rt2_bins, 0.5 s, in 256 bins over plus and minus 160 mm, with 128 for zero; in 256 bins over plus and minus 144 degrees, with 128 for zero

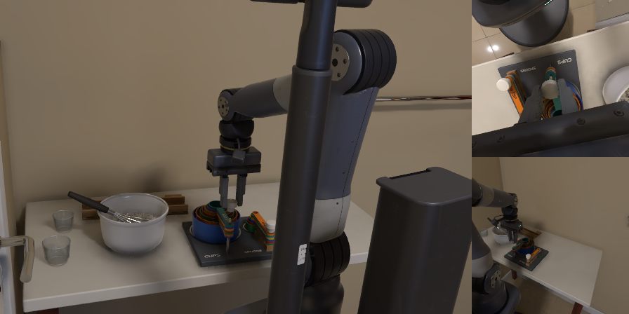R 321 19 992, -1 0 -100, 17 99 -1, 26. Base. Camera -577 593 1491, 79 -51 -35, -52 -85 7

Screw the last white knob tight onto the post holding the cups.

0 128 128 119 128 128 128 254 128 128 128
